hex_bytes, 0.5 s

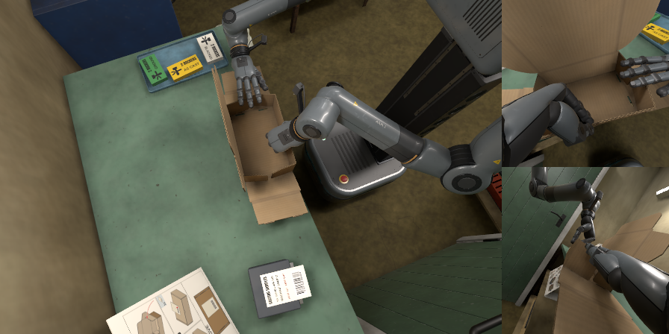R -1 857 507, 18 77 -61, 6 -63 -78, 28, tips 58 103 74, 33 143 96, 6 153 102, -22 149 91. L 86 789 347, 20 88 43, 85 -38 37, 0, tips 16 -32 123, 23 -44 123, 6 -52 124, -13 -56 120. Base. Camera 1657, -1 96 29, 100 1 0

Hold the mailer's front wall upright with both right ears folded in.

7EE7F080F7EB7D57E7B698008008007FF7F280B8008008007FF7BA849800800800800800800FFF8008008008008008008007E8810800800800800800800
